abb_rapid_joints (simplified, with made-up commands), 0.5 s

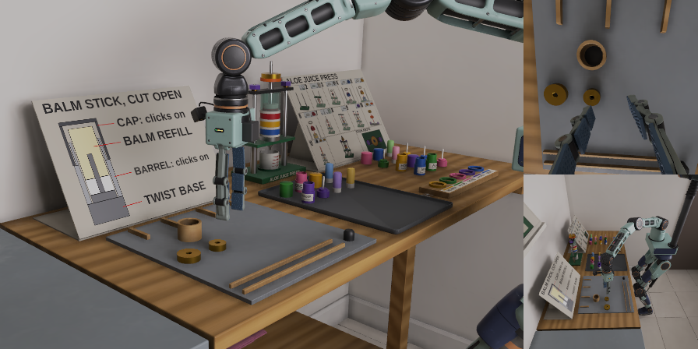R joints -37 70 21 48 -22 65 34, 507 480 88, 0 0 -100, 34 -94 0, 56. Torso joints 384. Base. Camera -271 1248 441, 65 -71 -26, -74 -68 1
MoveAbsJ [-36.7,70.4,21.4,48.0,-22.2,64.6,34.2], v10, fine, tool0;
g_MoveTo 56.0;
Set_torso [383.7];
Set_base [0.0,0.0,0.0];

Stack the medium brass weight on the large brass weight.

MoveAbsJ [-36.6,70.3,21.4,48.1,-22.2,64.5,34.2], v150, fine, tool0;
Set_base [0.2,74.9,0.0];
